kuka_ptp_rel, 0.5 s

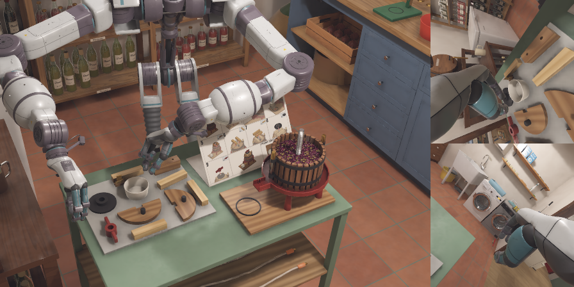R joints 98 64 -84 87 65 -30 8, 882 -443 244, 36 -9 -93, 87 39 30, 37, tips 22 29 153, 30 87 155, 6 87 154. L joints 96 26 -93 103 96 -42 -96, 615 -186 149, 48 -47 -74, 81 56 18, 4, tips 21 -40 153, 24 -76 155, 8 -55 93. Torso joints 496. Base. Camera 2112 -334 1449, -76 20 -62, 23 97 3

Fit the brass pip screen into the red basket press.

R: PTP_REL {A1 -0.05, A2 -0.07, A3 -0.01, A4 -0.05, A5 -0.16, A6 0.06, A7 0.10}
L: PTP_REL {A1 -1.25, A2 -14.77, A3 0.00, A4 -14.48, A5 15.45, A6 -14.38, A7 3.28}
L: GRIP(4.4)
